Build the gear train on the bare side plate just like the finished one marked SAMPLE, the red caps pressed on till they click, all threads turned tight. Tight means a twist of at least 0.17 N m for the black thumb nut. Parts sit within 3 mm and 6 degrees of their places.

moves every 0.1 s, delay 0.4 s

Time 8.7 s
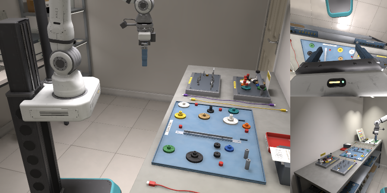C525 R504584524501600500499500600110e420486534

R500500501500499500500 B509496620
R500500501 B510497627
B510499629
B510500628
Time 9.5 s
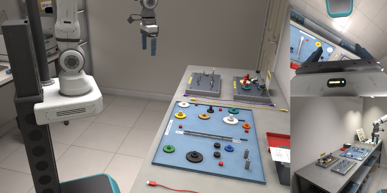C525 R507584567500600500460500591110e426486542

B505500581
B506505561
R501502506 B504505547
R501501500500501500500 B501503534
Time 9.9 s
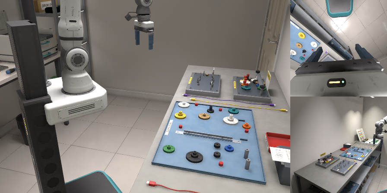C525 R500585592500600500439500579110e427486548

B501504520
B503505504
R501501503 B506505489
B510505472
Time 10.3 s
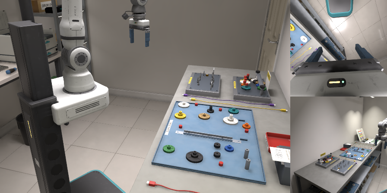C525 R495584601501600500431500572110e427486551

B514504451
R500500501 B517503431
B520503414
R501500499 B523502398
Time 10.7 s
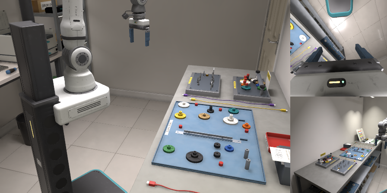C525 R497584603501600501431500572110e429486553

R500500499 B525500386
B526499376
R501500499500501500500 B525499372
R498499500 B525496370
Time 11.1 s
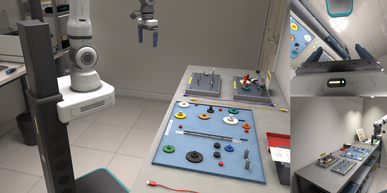C525 R511584597501600501441500580110e437486556

R499500499500500500500 B527492377
R505502497 B525493389
B520496399
B522490419
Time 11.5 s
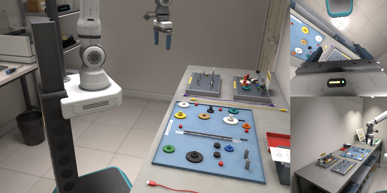C525 R529584580501600500462500593110e449486558

R503501498 B520487445
B512492466
B507491478
R497498502
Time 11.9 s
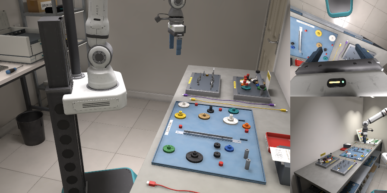C525 R543583556502600500488500599110e459486556

hold
R500500502500499500500
hold
hold
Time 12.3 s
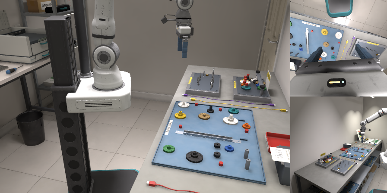C525 R548584549501600500495500600110e464486556

hold
hold
hold
hold
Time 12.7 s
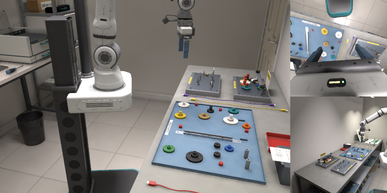C525 R548584549501600500494500600110e464486556

hold
R507505495500502500460 B500500500
R515512488500504500460
R527520481500505501460
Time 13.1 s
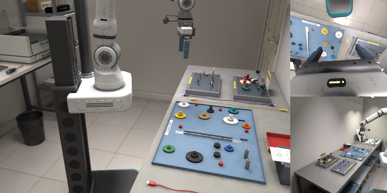C525 R548584550501600500494500600110e464486556

R530523476500505500460
R534526473500505499460
R538529471500505500460
R538529471499505500460
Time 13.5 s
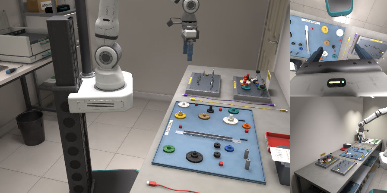C525 R555589545500600500499500600097e474487554

R538529471499505499460
R538529471500505499466
R539529470500505500500
R538530471499505500500
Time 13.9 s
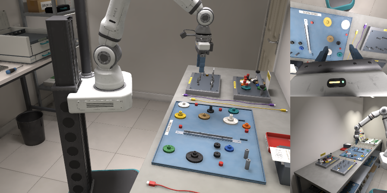C525 R571601533500600500507500600061e494492549

R536532472499505499500
R534535474500505499500
R530537476500505500500
R522535484499505500500
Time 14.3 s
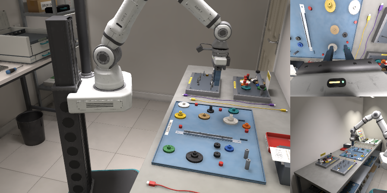C525 R587614520500600500514500599027e513503541

R513531491499505499500
R505523496500505499500
R501515498500505500500
R500507500
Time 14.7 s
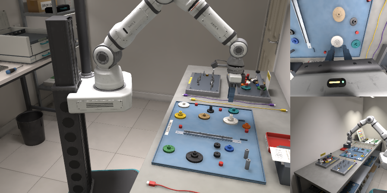C525 R600629511499600500522500598027e528517534

R500502501
R500500500
hold
R500501500
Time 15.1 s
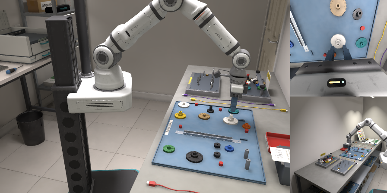C525 R601637510499600500528500596027e531522533

R498506499
R497513498
R498518498
R499519499
R500514500
